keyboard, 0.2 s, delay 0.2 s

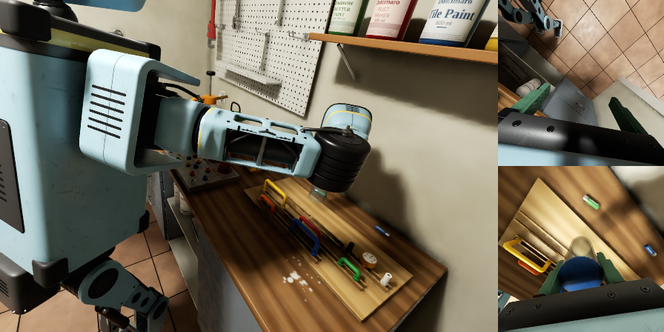R 300 391 657, 1 100 1, 100 -1 -3, 58. L -688 339 914, 1 100 0, -91 1 42, 110. Base. Camera 538, 6 50 86, 99 -12 0

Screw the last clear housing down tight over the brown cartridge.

R> a33 r13 w16 q19 x15
